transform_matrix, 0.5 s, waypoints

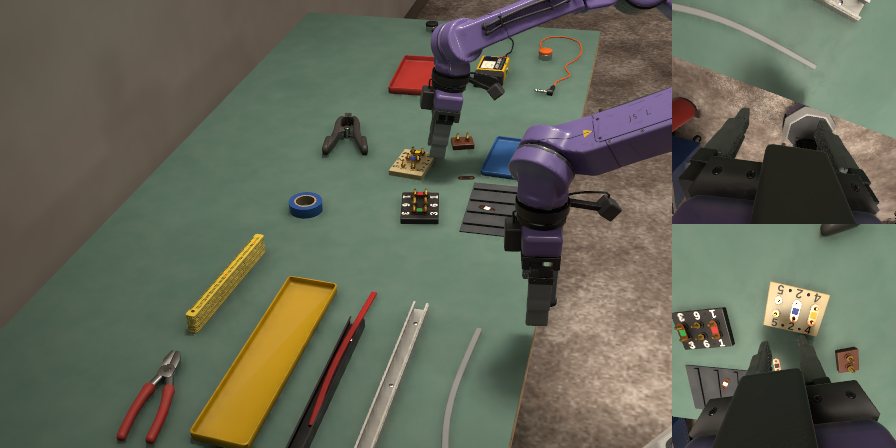R 693 -181 58, 16 4 -99, 11 -99 -2, 39. L 540 339 111, 0 0 -100, 0 -100 0, 94. Camera 644 1345 880, 14 -83 -55, -99 -13 -5
right matrix: 0.980 0.112 0.165 0.693 0.107 -0.993 0.040 -0.181 0.168 -0.022 -0.986 0.058; gripper: 0.039
left matrix: 1.000 0.000 -0.001 0.540 0.000 -1.000 0.000 0.339 -0.001 0.000 -1.000 0.111; gripper: 0.094

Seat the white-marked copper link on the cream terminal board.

right matrix: 0.680 0.732 0.043 0.636 0.730 -0.681 0.061 -0.103 0.074 -0.010 -0.997 0.054
left matrix: 1.000 0.000 0.000 0.540 0.000 -1.000 0.000 0.339 0.000 0.000 -1.000 0.111
